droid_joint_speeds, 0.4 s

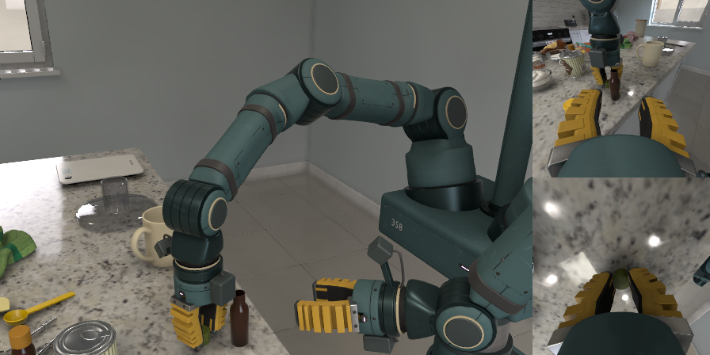R joints -11 74 19 53 -41 68 -81, 679 49 24, 0 0 -100, -88 -48 0, 17. L joints 33 41 14 126 106 50 -10, 545 142 90, 65 -74 -20, -76 -63 -14, 50. Torso joints 151. Camera 851 638 500, -40 -84 -36, -91 42 1

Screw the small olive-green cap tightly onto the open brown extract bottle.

[-0.01, -0.14, 0.11, 0.02, -0.04, 0.17, -0.55, 0.93, 0.01, 0.08, 0.03, 0.04, 0.27, 0.08, -0.09, 0.44, 0.000]
